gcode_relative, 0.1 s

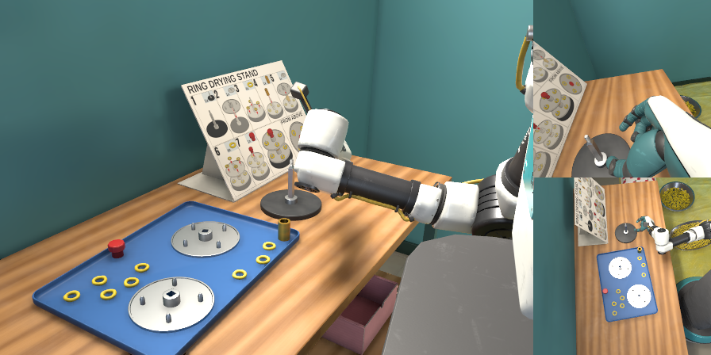R 414 -523 132, 61 -38 -70, -53 -85 0, 25, tips 15 19 124, 15 74 125, 6 43 74, -10 40 66, -21 39 60. Base. Camera 137 380 502, 36 -85 -39, -92 -39 0

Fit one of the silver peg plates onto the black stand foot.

G91 G1 X0.4 Y-0.6 Z-4.0 A0.1 B-0.1 C-0.3 S25.3
